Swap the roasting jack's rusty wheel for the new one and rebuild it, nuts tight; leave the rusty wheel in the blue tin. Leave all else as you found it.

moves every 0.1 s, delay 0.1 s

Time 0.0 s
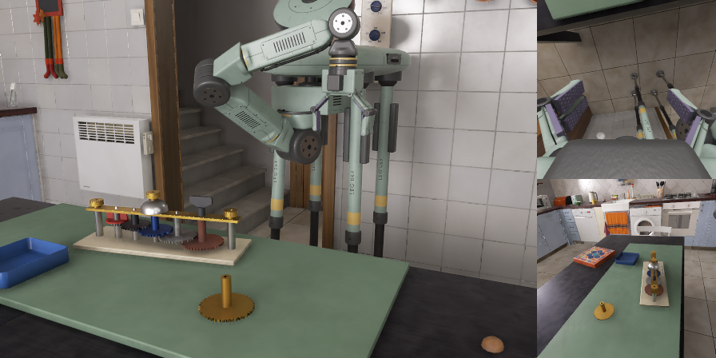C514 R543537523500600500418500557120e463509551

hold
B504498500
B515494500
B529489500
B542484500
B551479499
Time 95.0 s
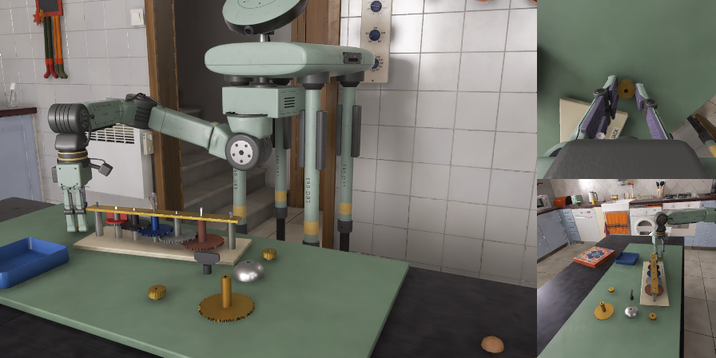C514 R387589510500600500492500600028e401532599

hold
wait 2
R500501500500500500514
hold
R500502500
hold
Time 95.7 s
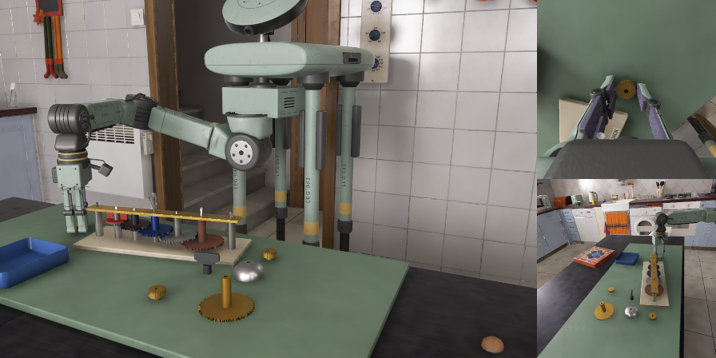C514 R387589510500600500492500600038e401532599

hold
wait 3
R500487500
R501472500
R505458498500502500500
R511450495500504500500
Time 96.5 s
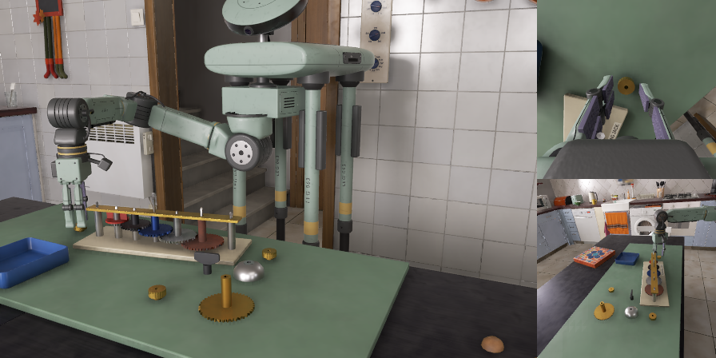C514 R387584510500600500492500600042e402530599

R522452490500506500500
R533459485500508500500
R543473480500509500500e503484481
R549485477500508500500e498494477
R552492476500508500500e498495474
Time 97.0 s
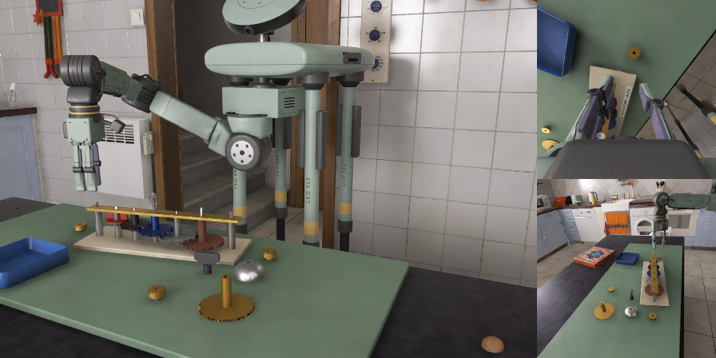C514 R401562504500600500504500600042e405518593

R552493477500508499500e497499470
R553492476500508499500e499497467
R551494476500508499500e499499464
R552500476500507500500e499502462
R549510478500506500500
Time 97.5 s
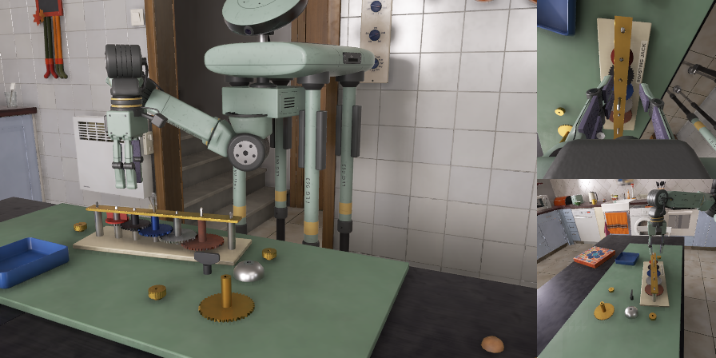C514 R428557492500600500519500598042e405516576

R530526486
R512537495
R502533499
R500519500
R500507500
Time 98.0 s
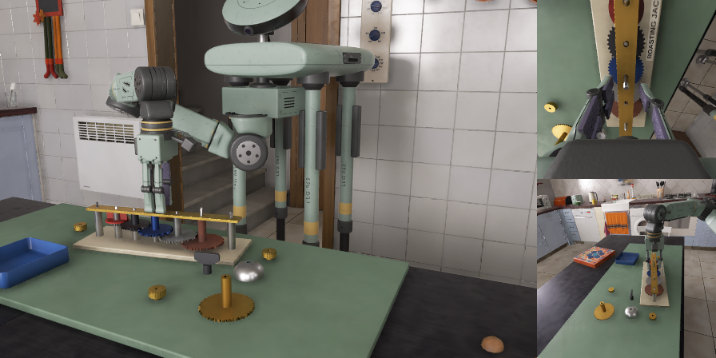C514 R443570486499600501524500597042e404520566

R499502500
hold
hold
R500500500500500499460
R500500500500500500460
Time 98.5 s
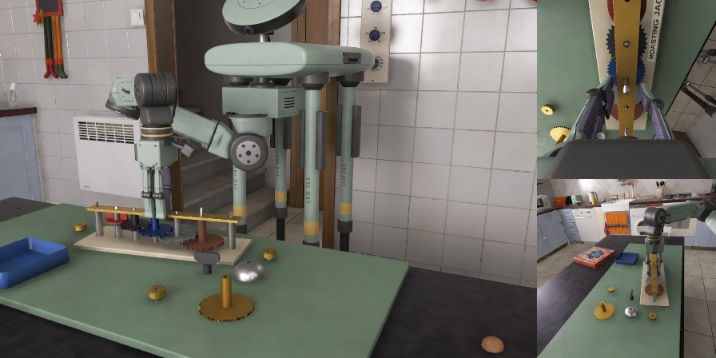C514 R442572486500600500524500597042e403520566

R500500500500500500460
R500500500500500500463
hold
hold
hold
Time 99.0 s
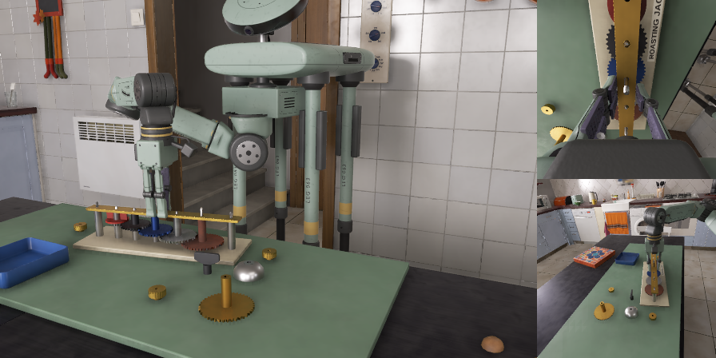C514 R443572486500600500524500597029e403521566

hold
R500489500
R500477500
R500465500
R499459502
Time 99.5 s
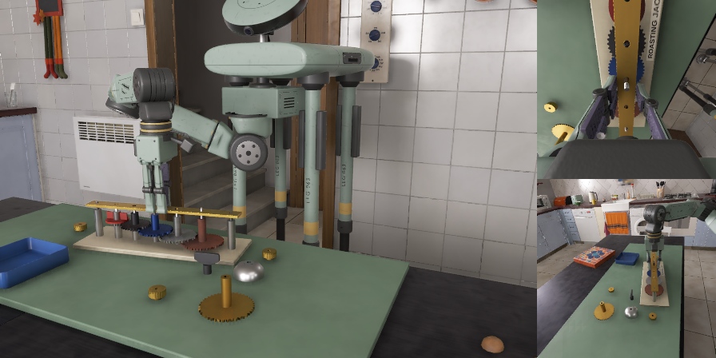C514 R442568485500600500524500597029e404519566

R491464510
R482477520
R472498530
R467514536
R466524537
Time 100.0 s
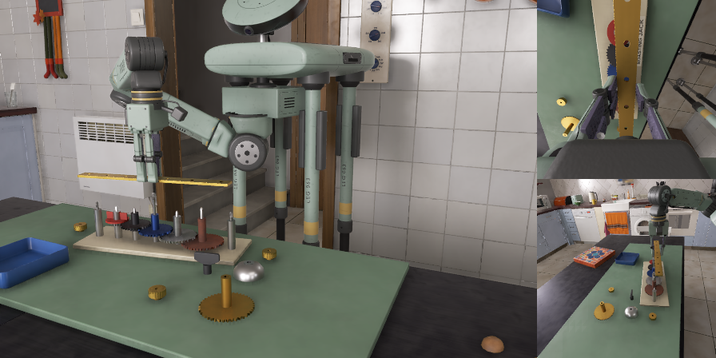C514 R435555493500600500524500597029e404517575

R467526536e495523545
R467528536e498524544
R468529536e502522543
R470532534e509511544
R473534530e510510540
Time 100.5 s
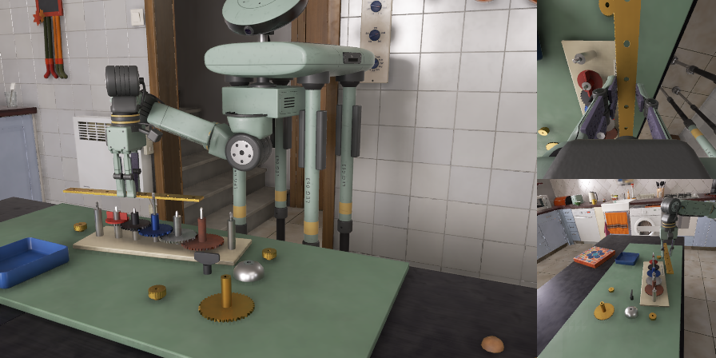C514 R417570512500600500524500597029e402530599

R478536524e507514530
R485536516
R493527509
R498516503
R500505500
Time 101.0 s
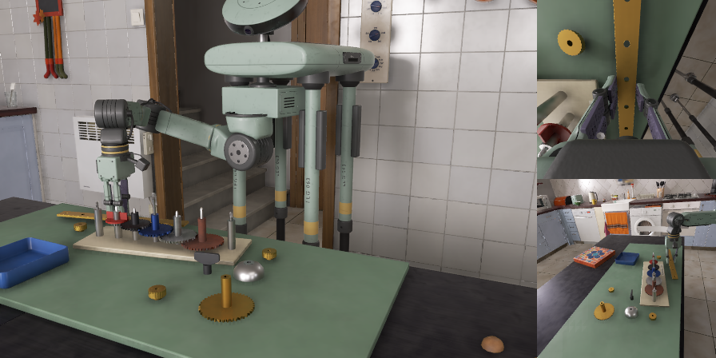C514 R407588523500600500524500597029e404538613

R500501500
hold
hold
R500500500500501500512
hold
hold
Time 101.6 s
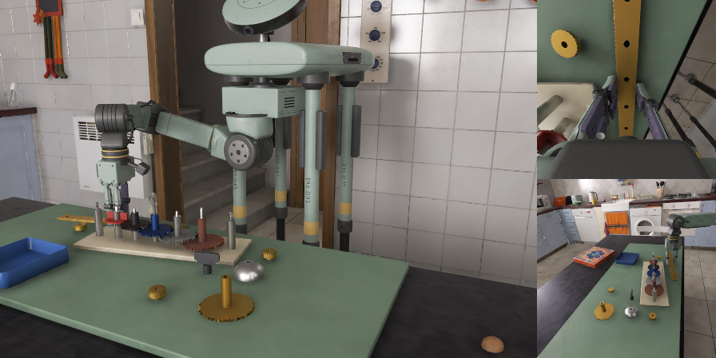C514 R407590523500600500524500597030e404538613

hold
hold
hold
hold
R501490499500500500488
R501478498
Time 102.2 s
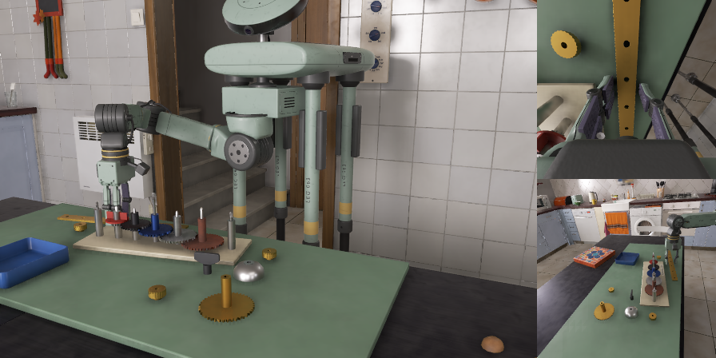C514 R407590523500600500525500597042e404538613

R501464495
R502456489
R506456480
R508462470
R511472461
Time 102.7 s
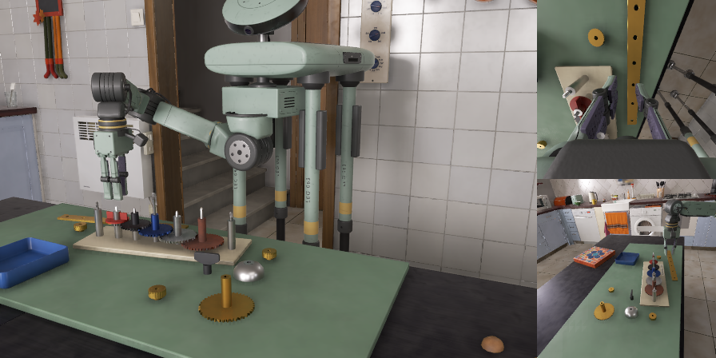C514 R409570517500600500525500597030e404529607

R512483455
R513497453
R512510456
R508523471499499500500
R504530485
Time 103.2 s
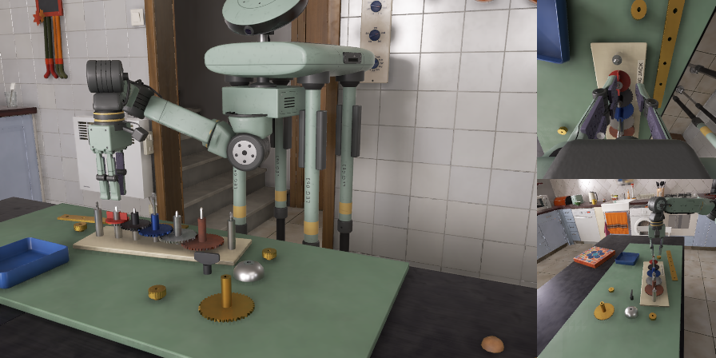C514 R415566494500600501524499597030e402522584

R501525496499500500500
R500515499
R500507500
hold
hold
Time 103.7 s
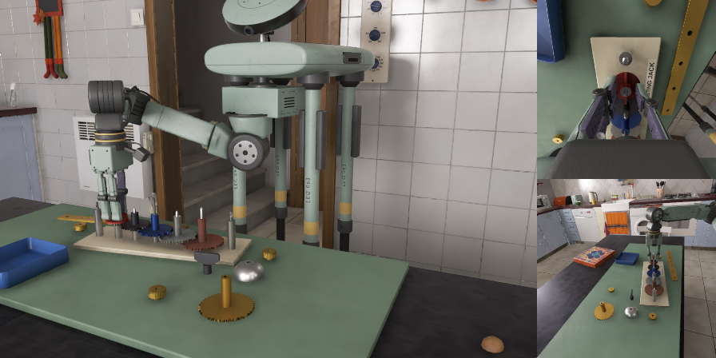C514 R416576492500600500524500597030e400526581

hold
R500500500500500500471
hold
hold
hold
hold
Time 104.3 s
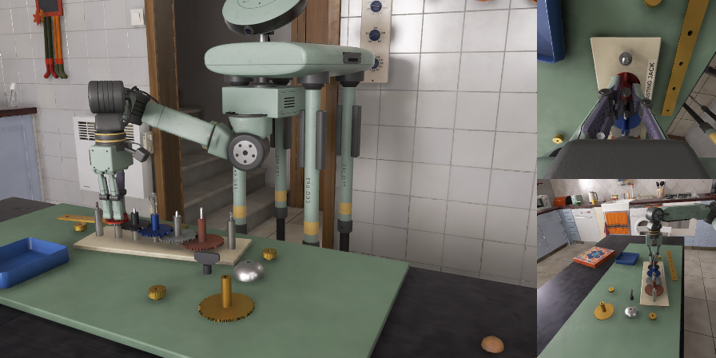C514 R416576492500600500524500597015e400526581

hold
hold
hold
R500489500
R500478500
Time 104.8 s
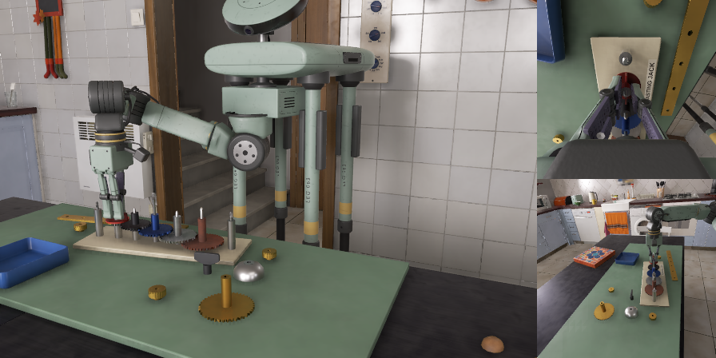C514 R416576492500600500524500597015e400526581

R500468500
R499464497
R497473483
R495487467
R493505456
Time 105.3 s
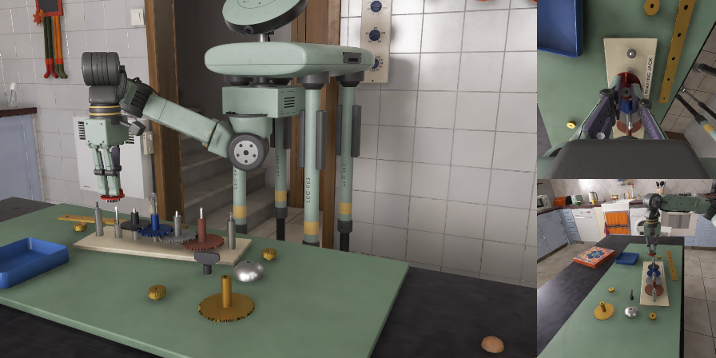C514 R415561488501600500524500597015e402520577

R492517454
R492523453
R492524453
R492526453
R493528456
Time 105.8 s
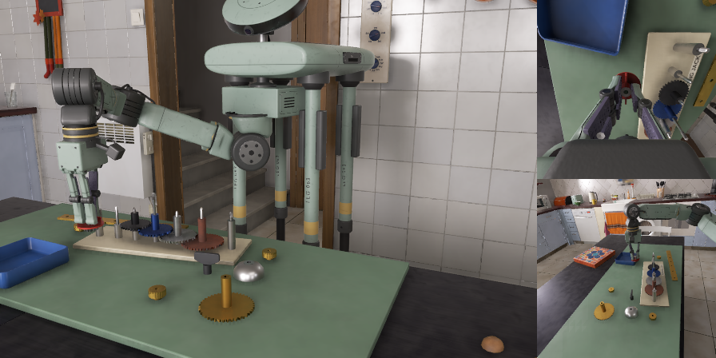C514 R411571463501600501524499597015e404524554

R494531467
R496531479
R498524491
R500514497
R500506500
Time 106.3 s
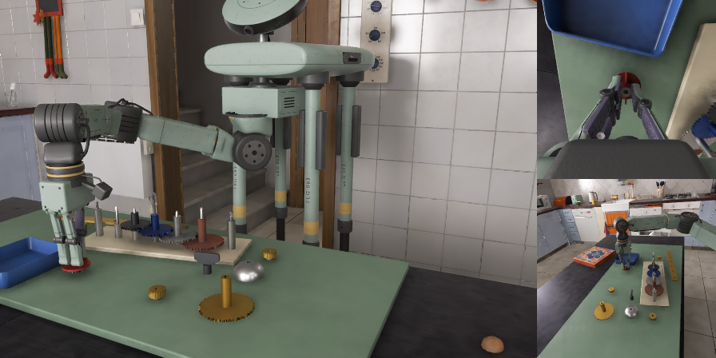C514 R410585451500600500524500597015e406533540

hold
hold
R500500500500500500514
hold
hold
hold
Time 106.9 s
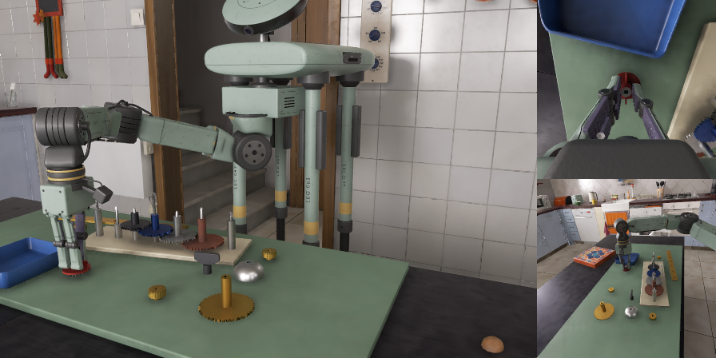C514 R410586451500600500524500597021e406533541

hold
hold
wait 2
R501489502
R502477505
R507467516
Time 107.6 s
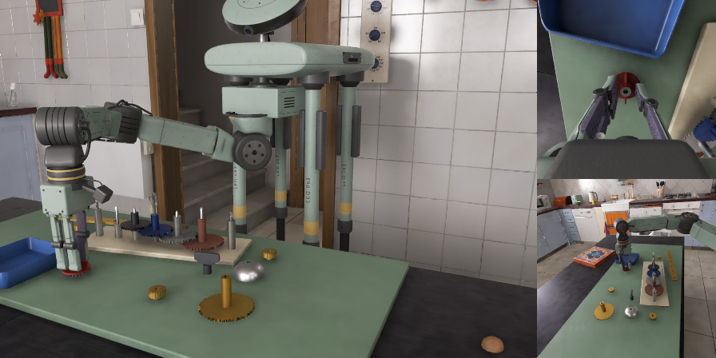C514 R410585451500600500524500597029e406533541

R513465528
R517468538e497477535
R519475544
R521481547
R521487547
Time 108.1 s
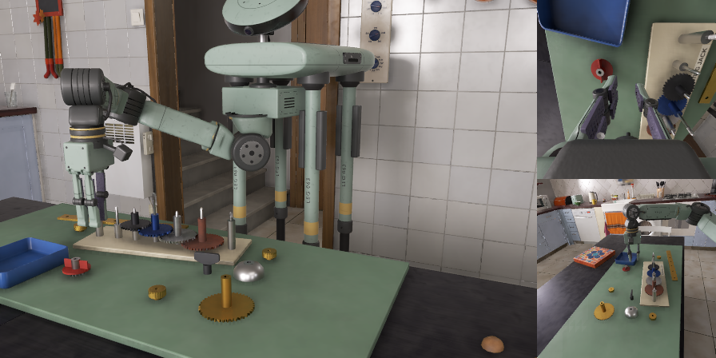C514 R416568466499600499524501597029e405522555

R522496549
R520507545
R514522531
R507532515
R503529505
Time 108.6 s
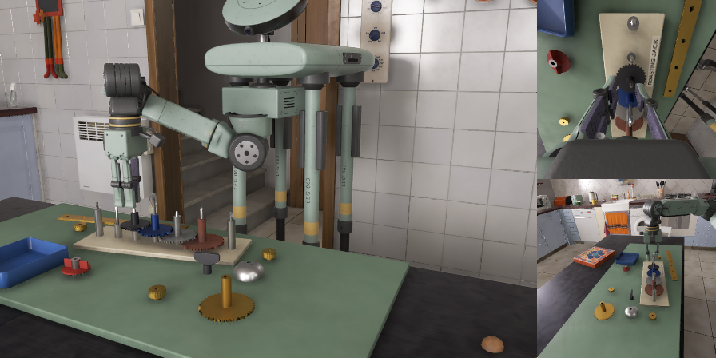C514 R426569488499600499524501597029e402521575

R501518502
hold
R500502500
hold
hold
R500500500500500500471
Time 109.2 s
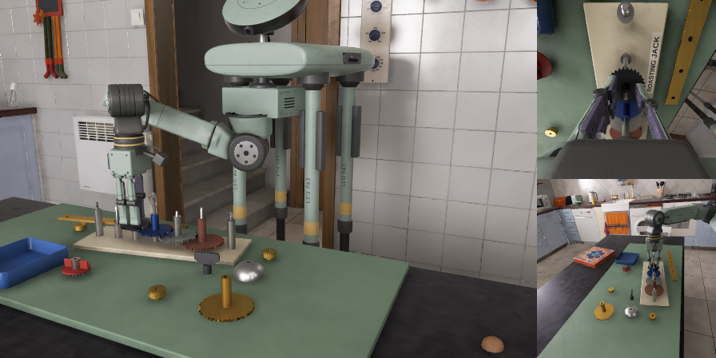C514 R427577490500600500524500597029e401525576

hold
hold
hold
hold
hold
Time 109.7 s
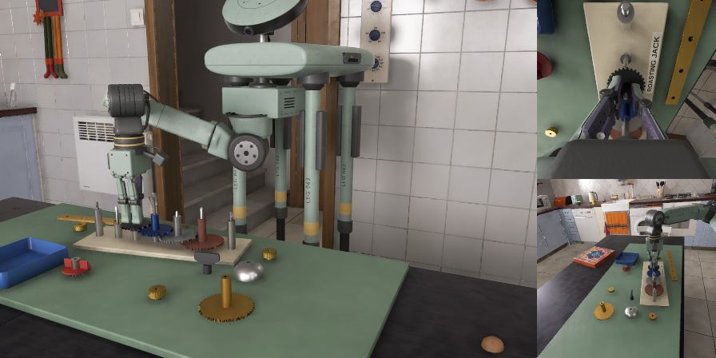C514 R427577490500600500524500597015e401525576

hold
hold
R500488500
R500476500
R500464500
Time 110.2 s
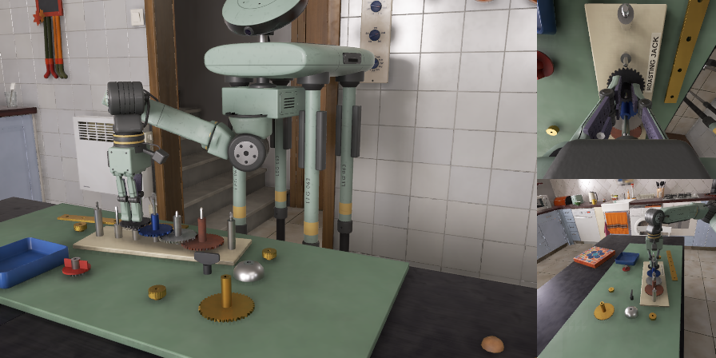C514 R427575490500600500524500597015e401524576

R500459498
R500464489
R500477478
R500502466
R499524458
